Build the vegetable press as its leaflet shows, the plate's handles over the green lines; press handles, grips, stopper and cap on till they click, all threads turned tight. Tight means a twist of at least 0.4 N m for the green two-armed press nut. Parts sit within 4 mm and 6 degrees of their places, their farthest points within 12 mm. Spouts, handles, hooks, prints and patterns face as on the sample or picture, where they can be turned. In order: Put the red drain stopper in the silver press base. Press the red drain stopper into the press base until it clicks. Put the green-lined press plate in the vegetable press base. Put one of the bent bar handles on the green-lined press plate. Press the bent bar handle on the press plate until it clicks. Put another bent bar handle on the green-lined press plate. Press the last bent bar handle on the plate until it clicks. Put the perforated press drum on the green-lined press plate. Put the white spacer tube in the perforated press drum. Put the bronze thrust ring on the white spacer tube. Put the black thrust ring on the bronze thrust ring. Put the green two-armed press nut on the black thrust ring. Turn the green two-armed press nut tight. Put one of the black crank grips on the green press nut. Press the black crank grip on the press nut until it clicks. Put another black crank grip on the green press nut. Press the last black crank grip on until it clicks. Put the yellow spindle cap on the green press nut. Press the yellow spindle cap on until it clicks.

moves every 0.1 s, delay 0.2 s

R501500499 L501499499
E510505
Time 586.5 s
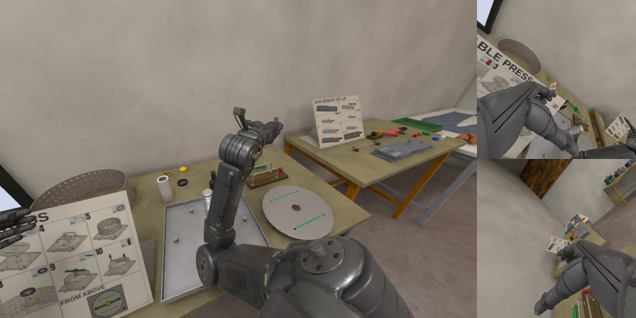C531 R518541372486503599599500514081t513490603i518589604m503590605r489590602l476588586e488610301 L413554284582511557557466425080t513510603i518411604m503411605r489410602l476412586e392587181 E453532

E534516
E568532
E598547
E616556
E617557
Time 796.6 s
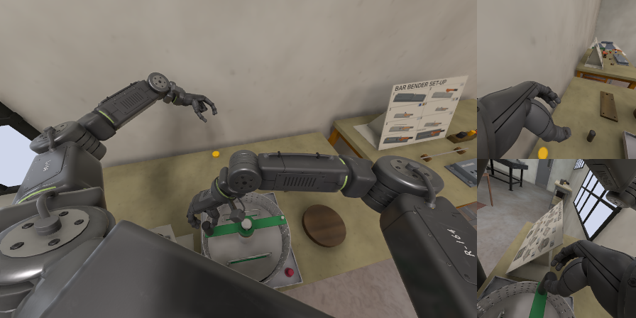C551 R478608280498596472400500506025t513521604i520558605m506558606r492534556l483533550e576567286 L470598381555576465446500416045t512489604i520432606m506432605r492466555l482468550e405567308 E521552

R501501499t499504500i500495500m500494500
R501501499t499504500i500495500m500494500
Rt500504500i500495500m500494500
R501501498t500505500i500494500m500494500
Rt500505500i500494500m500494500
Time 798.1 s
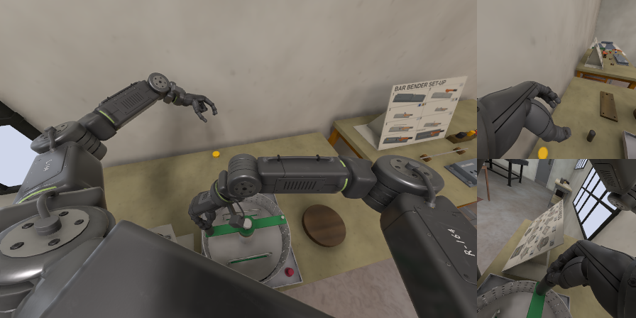C551 R478610280498597476400499506000t513534604i520541605m506540603r492534554l482533548e576568287 L470598382555576466446500416045t512489604i520432606m506432605r492466555l482468550e405567309 E521552

R502516499r500500498l501501498
Rt501516493i497493497m498494498r500500498
hold
R501514498r500500498l500500498 L501501499t501497500i499503500m500503500
R501506499 L507509497500499501500i499502500m500502500
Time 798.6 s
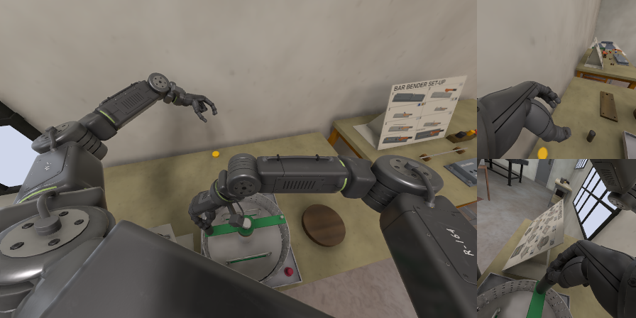C551 R478610281498597476400500506000t514536604i521540605m506540602r492534551l483533546e575568287 L470598382554576466446500416045t512489604i520432606m506432605r492466555l482468550e405567309 E521552

R500496499 L514520493501497502500t501492499i499504499m500504499r500500498l500499498
R500485499r499501499l500501499e501489502 L523532488502495504500t500499500i500501500m500501500r499500500l501500500
R503473500i497493497 L530541484502493505500t500495500i500503500m500503500r500500499l501500500
R518469502499504502500t501505497i499500499m500503500r500500501l500500501 L536546481503492506500t500502500i501500500m500500501r500500501l500500501
R535472506498509503500t500487501i500514501m501518502r500499503l501499504 L538548479503492506500
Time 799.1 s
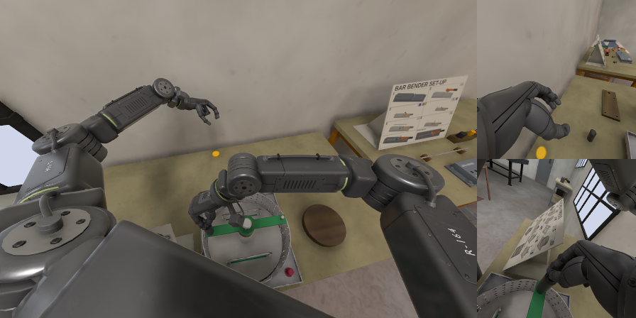C551 R478610280499597475400501506000t513537603i521541605m505539603r492534549l482533544e576567287 L472602381554577467448500415036t513484604i519435605m506435605r492466554l482467549e405568308 E521552

R552481511497514504500t499475501i500524500m501527502l500499504 L538550479503491506500m500499500
R561489515496517504500t499475502i501520501r500500506 L538550480503491506500
R565494517495518504500i499515499m500514500r500501504 L538551480503491506500
R567496517495518504500l500500501 L538551480504492506500
R567496517495519504500r500500501l500500501 L537550481504491506500
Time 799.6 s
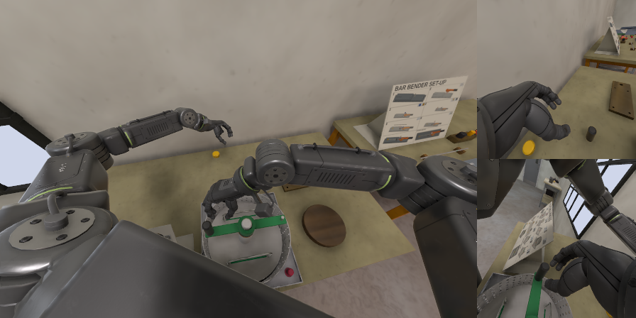C551 R489599283493596474401497517024t513522604i521558606m505559605r492533551l482533547e592563280 L487622374550583475458498409037t513485604i520435605m506435605r492466555l482467550e407574308 E521552

R567497516496519504500i500502500l500500501e548499446 L535549481504491506500
R568496517496519504500l500500501e542498445 L530545484503492505500
R568496516496518504500l500500501e536495446 L524541488503494504500
R567496517496518504500l500500501 L515537492
R567497517495519504500 L508533495
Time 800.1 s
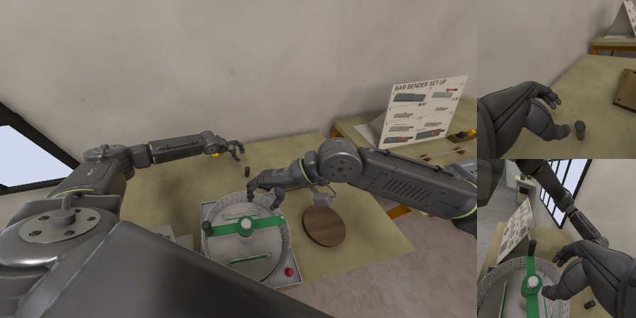C551 R518597292478593471411493545045t512511605i520568605m505568605r492534555l482533548e614563259 L502645367545588485471499404038t513486604i520435605m506435605r492466555l482467550e416586309 E521552

R567497517495519504500l501500501 L503522497
R567496517496519504500
R566496516496518504500
R566496516496518504500
R566496516496519504500
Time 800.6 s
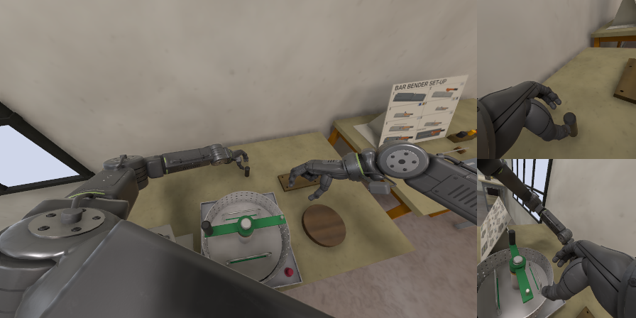C551 R546595300464589473427491568045t512511605i520568605m505568605r492534555l482533550e624562238 L506657365543589488474500404038t513486604i520435605m506435605r492466555l482467550e422593307 E521552

R566496517496519504500
R566496516495519504500e503495484
R566496516495519504500e502495489
R566496516496519504500e502494492
R566497516496519504500 Le502498503
